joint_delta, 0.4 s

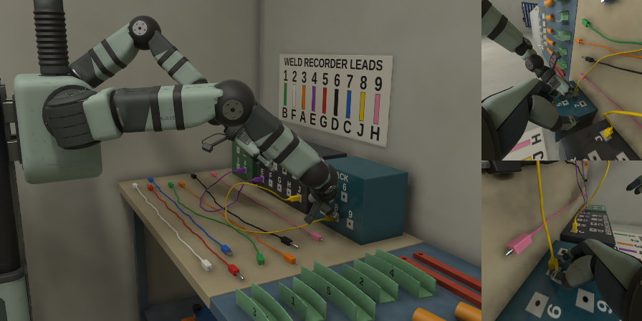R joints 103 25 4 60 -43 -16 -106, 672 -246 51, 66 0 -75, 2 100 2, 5, tips 14 27 103, 14 52 106, 5 38 53, -8 36 47. L joints 133 -12 31 96 -5 12 -78, 554 -112 160, 64 2 -77, -3 100 0, 23, tips 13 -15 105, 13 -64 105, 5 -37 62, -9 -34 55. Torso joints 765. Base. Camera -25 -1123 466, 43 87 -24, 90 -44 0

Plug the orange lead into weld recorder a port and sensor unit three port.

R720505418791561610470516t499487501i499512499m500498506r500498505 L539514502614609608629501t500500500i500500500m500500500r500500500 B500500500
